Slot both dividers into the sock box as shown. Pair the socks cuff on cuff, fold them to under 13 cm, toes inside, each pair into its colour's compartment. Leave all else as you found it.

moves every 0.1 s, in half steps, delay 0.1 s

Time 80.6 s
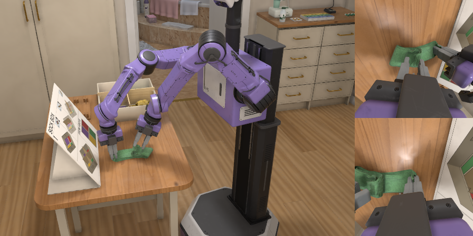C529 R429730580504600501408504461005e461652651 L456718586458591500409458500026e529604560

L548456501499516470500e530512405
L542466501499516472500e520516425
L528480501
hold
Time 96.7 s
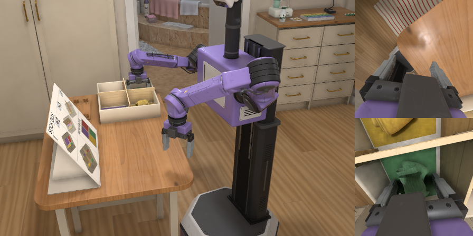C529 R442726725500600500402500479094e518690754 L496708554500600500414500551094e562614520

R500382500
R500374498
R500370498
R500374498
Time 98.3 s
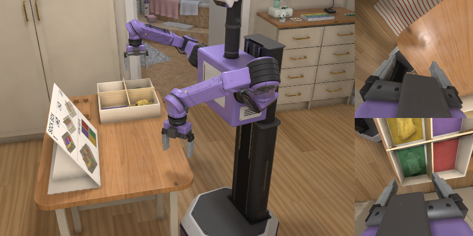C529 R442689725500600500402500479094e511668759 L496708554500600500414500551094e562614520

hold
hold
hold
hold
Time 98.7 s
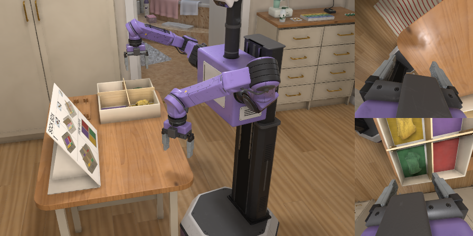C529 R442689725500600500402500479094e511668759 L496708554500600500414500551094e562614520

done
